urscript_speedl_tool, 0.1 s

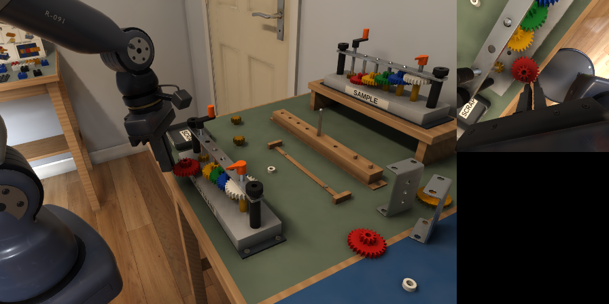R -144 342 533, 14 99 -2, -18 0 -98, 7. Base. Camera 1215, -3 52 85, 100 6 0

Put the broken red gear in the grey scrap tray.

speedl(in_tool([-0.100, -0.139, -0.018, 0.10, 0.00, -0.65]), a=5)
rq_move(254)
set_base([0.000, 0.000, 0.00])
